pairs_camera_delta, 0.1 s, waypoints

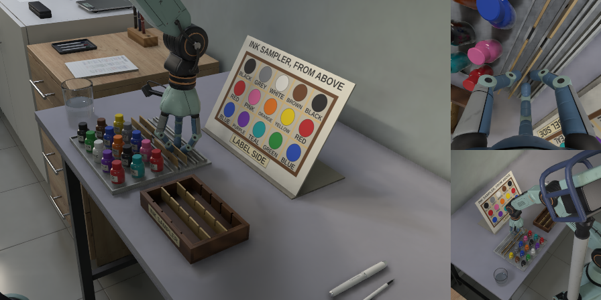R -112 -10 1118, -11 88 46, 82 -18 55, 17, tips 0 -17 147, 14 9 147, -14 8 146. Base. Camera 1343, 4 -86 -51

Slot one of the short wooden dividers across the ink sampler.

position x=-1 y=+1 z=+0 grip=+1 thumb thumb_x=+0 thumb_y=+0 thumb_z=+0 index index_x=+0 index_y=+0 index_z=-1 middle middle_x=+0 middle_y=+0 middle_z=+0 | base forward=-1 left=+0 turn_left=+0.0
